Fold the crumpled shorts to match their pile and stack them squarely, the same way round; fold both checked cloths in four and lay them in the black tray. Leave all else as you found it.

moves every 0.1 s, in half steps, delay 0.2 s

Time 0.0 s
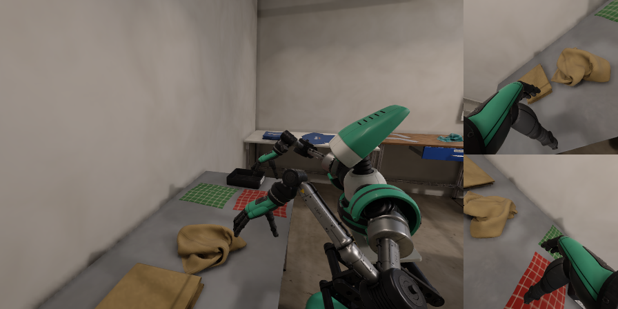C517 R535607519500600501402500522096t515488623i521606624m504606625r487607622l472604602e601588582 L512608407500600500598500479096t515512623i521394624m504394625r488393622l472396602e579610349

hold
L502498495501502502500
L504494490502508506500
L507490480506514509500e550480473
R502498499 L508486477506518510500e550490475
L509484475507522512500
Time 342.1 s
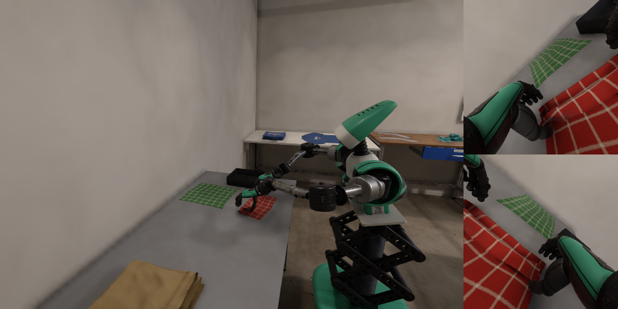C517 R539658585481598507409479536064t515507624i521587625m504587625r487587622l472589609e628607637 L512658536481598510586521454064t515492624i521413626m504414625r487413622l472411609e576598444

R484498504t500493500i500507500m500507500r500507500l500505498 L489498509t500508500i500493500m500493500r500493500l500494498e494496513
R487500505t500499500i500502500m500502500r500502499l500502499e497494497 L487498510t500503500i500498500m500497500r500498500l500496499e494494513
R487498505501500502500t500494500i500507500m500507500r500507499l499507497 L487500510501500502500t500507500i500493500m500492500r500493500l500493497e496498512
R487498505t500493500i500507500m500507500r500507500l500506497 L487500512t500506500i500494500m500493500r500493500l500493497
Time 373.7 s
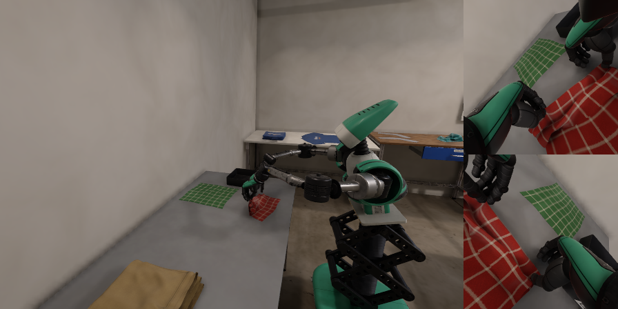C517 R534657584517599498402517513033t515523625i521571625m504571625r487572622l472574609e620607631 L519649542502600499582498442000t515454622i519443625m504446624r488449622l473448610e574592452

R493496488500496511500
R493498488501496513500
R496498491501496513500
R497498493501496513500
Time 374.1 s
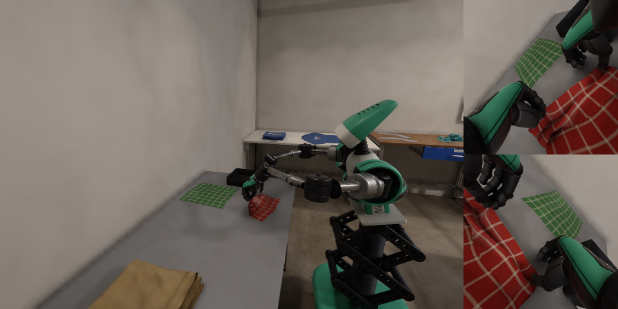C517 R532657581510600498401510510033t515523625i521571625m504571625r487572622l472574609e621607631 L519649542502600499582498442000t515454622i519443625m504446624r488449622l473448610e574592452

R498498494501496513500
R500498494503496512500
R500502496502496510500
R499508498500498506500
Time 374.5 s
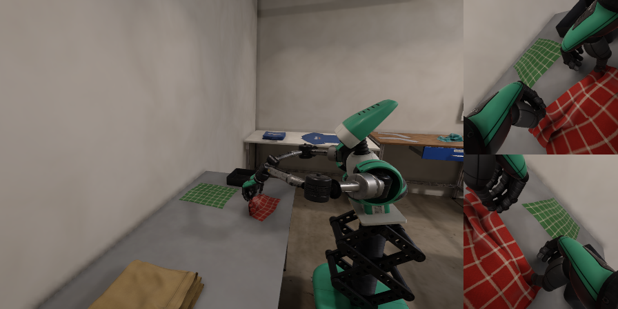C517 R531656580501600500400501507033t515523625i521571625m504571625r487572622l472574609e622608632 L519649542502600499582498442000t515454622i519443625m504446624r488449622l473448610e574592452

R500512500
R500514500e501500502
R502516499e501500502
R500516500
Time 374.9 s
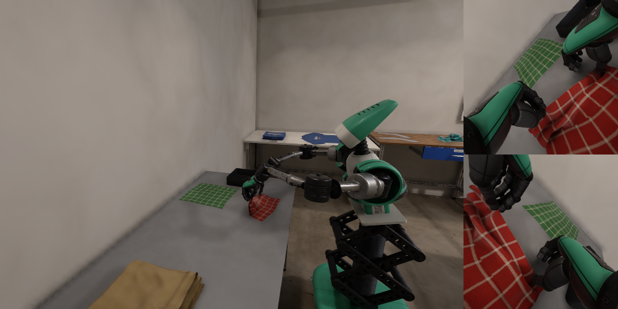C517 R531658580497600500400497506033t515523625i521571625m504571625r487572622l472574609e623609633 L519649542502600499582498442000t515454622i519443625m504446624r488449622l473448610e574592452

R500514500
R500512500
hold
hold
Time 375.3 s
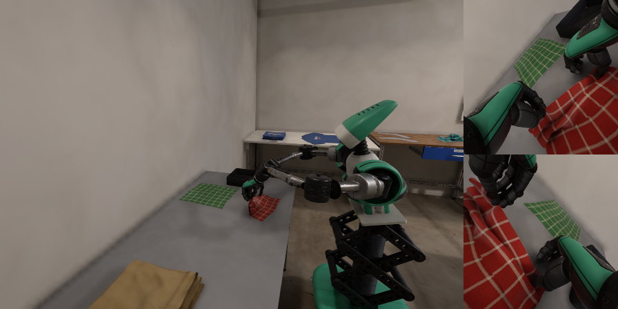C517 R531661580497600500400497506033t515523625i521571625m504571625r487572622l472574609e623610633 L519649542502600499582498442000t515454622i519443625m504446624r488449622l473448610e574592452

hold
R503500501
R503504501
R501506502
R500508500501500502500
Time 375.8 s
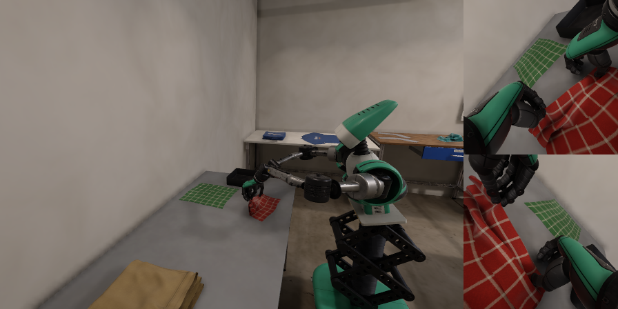C517 R531662580497600500400497506033t515523625i521571625m504571625r487572622l472574609e623610633 L519649542502600499582498442000t515454622i519443625m504446624r488449622l473448610e574592452

R500508500
R502508499
R502508499
R502510499
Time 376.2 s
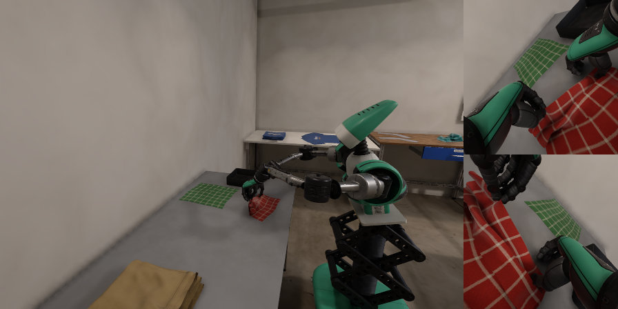C517 R531664580496600500400496506033t515523625i521571625m504571625r487572622l472574609e623611633 L519649542502600499582498442000t515454622i519443625m504446624r488449622l473448610e574593452

R500500500
Rt501499500
hold
hold
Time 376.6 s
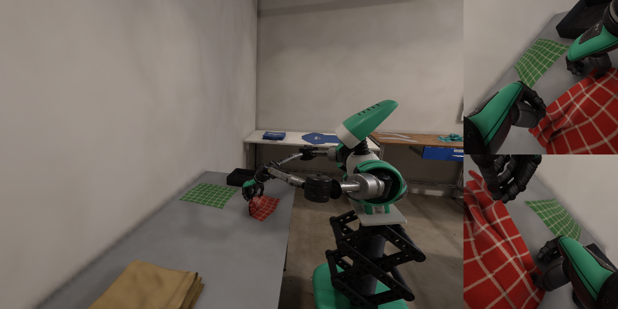C517 R531664580497600500400497506033t514523625i521571625m504571625r487572622l472574609e623611633 L519649542501600499582498442000t515454622i519443625m504446624r488449622l473448610e574592452

hold
hold
hold
Rt501499500
hold
R500502500
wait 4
R502502499t500503500i500498500m500497500r500497500l500497500
R504502499t500504499i500499500m500498499r500494500l500494500
R504502500501500502500t500500501i500501500m500499500r500497500l500498500
